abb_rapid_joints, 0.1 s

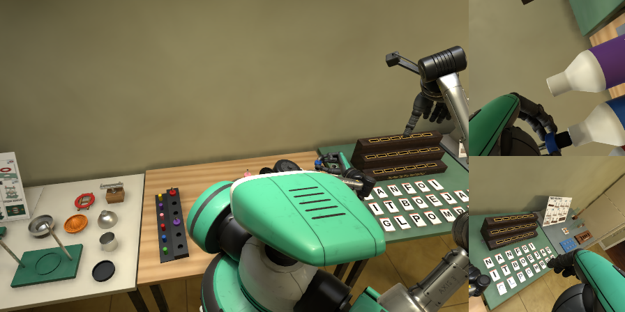R joints 137 17 -78 63 -94 106 -129, 497 -58 606, 0 0 -100, 100 -9 0, 96, tips 15 -12 123, 21 106 124, 4 106 125, -13 107 122, -28 104 102. L joints 84 3 -102 44 15 -110 34, 618 231 203, -30 92 -24, -93 -34 -13, 21, tips 15 -26 124, 25 -62 126, 6 -61 125, -10 -43 56, -22 -41 51. Torso joints 281. Base. Camera -283 -176 1049, 52 54 -66, 71 -70 0
T_ROB_R: MoveAbsJ [136.7,16.6,-78.4,63.4,-93.7,106.0,-129.5], vmax, fine, tool0;
T_ROB_R: g_MoveTo 96.0;
T_ROB_R: Set_thumb [14.9,-12.0,123.1];
T_ROB_R: Set_index [21.1,105.6,124.2];
T_ROB_R: Set_middle [3.9,106.3,125.3];
T_ROB_R: Set_ring [-12.5,106.7,121.6];
T_ROB_R: Set_little [-28.1,104.4,102.2];
T_ROB_L: MoveAbsJ [84.4,3.2,-101.6,44.3,14.8,-110.2,34.4], vmax, fine, tool0;
T_ROB_L: g_MoveTo 20.6;
T_ROB_L: Set_thumb [15.3,-25.9,124.4];
T_ROB_L: Set_index [25.0,-62.4,126.0];
T_ROB_L: Set_middle [6.2,-60.7,125.0];
T_ROB_L: Set_ring [-10.5,-43.1,55.8];
T_ROB_L: Set_little [-21.7,-41.4,51.1];
Set_torso [280.7];
Set_base [0.0,0.0,0.0];

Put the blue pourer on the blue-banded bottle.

T_ROB_L: MoveAbsJ [83.8,2.7,-101.6,43.3,14.6,-109.7,34.7], vmax, fine, tool0;
T_ROB_L: g_MoveTo 5.2;
T_ROB_L: Set_thumb [19.0,-43.3,120.0];
T_ROB_L: Set_index [21.8,-47.6,121.0];
T_ROB_L: Set_middle [6.2,-57.8,123.8];
T_ROB_L: Set_ring [-10.7,-43.4,55.6];
T_ROB_L: Set_little [-21.2,-41.4,51.1];
